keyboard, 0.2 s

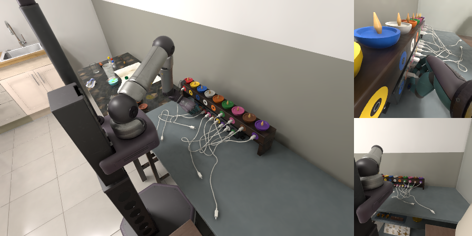R 41 774 949, 55 82 16, 50 -17 -85, 2, tips 18 34 107, 18 58 108, 7 45 62, -10 43 56, -22 42 50. Base. Camera 801, -9 65 75, 99 13 0

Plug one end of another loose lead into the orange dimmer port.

> a2 r1 z6 thumb 0 -4 1 index -1 4 0
